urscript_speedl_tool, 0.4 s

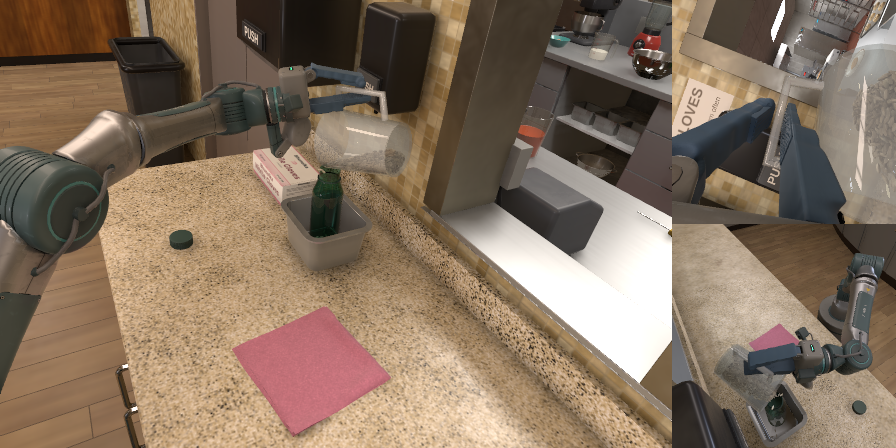R 77 285 831, 98 -18 13, 18 98 -3, 13. Camera 668, 5 57 82, 100 -9 0

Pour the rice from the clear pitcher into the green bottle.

speedl(in_tool([-0.001, 0.001, 0.000, 0.00, 0.00, 0.00]), a=5)
rq_move(255)
